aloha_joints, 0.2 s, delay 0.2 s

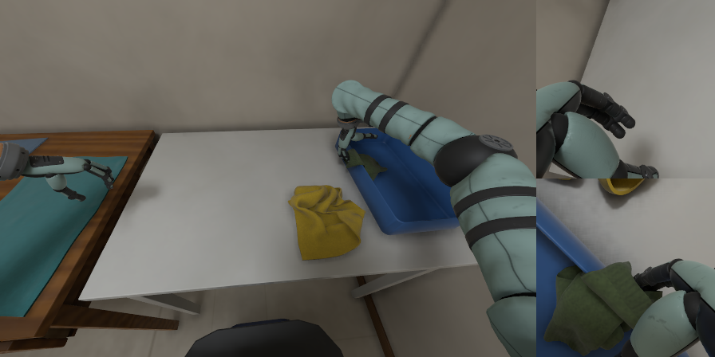R joints 88 51 -69 59 110 -122 -22, 623 -371 111, 0 -87 -50, 1 50 -87, 81, tips 12 -15 101, 18 93 103, 3 94 103. L joints 28 95 -11 106 134 -70 -12, 474 362 154, 0 -1 -100, -64 77 0, 41, tips 13 -12 105, 18 -66 106, 3 -66 105. Torso joints 180. Base. Head -6 37. Camera 187 -8 494, 65 -8 -76, -10 -100 2
[0.496, 1.653, -0.196, 1.857, 2.335, -1.229, -0.203, 0.51, 0.013, -0.012, 0.105, 0.018, -0.066, 0.106, 0.003, -0.066, 0.105, 1.545, 0.889, -1.204, 1.038, 1.924, -2.134, -0.380, 1.00, 0.012, -0.015, 0.101, 0.018, 0.093, 0.103, 0.003, 0.094, 0.103, 0.180, 0.000, 0.000, 0.000, -0.099, 0.650]

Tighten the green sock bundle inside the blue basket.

[0.496, 1.654, -0.195, 1.857, 2.336, -1.229, -0.204, 0.51, 0.013, -0.012, 0.104, 0.018, -0.066, 0.106, 0.004, -0.066, 0.105, 1.556, 0.881, -1.209, 1.040, 1.940, -2.151, -0.359, 0.99, 0.012, -0.008, 0.104, 0.018, 0.085, 0.106, 0.003, 0.086, 0.105, 0.180, 0.000, 0.000, 0.000, -0.098, 0.650]
